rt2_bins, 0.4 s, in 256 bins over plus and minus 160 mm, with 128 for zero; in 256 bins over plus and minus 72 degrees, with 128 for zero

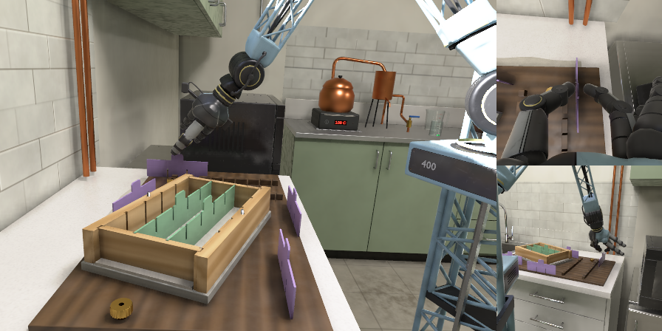R 609 -511 107, 54 -34 -77, -46 -89 7, 14, tips 0 -20 176, 30 125 157, 0 18 178, -30 122 159. Camera 865 461 331, -42 -87 -26, -90 42 6

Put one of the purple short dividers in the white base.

0 128 129 123 127 127 128 230 128 128 128 128 128 128 128 128 128 128 128 128
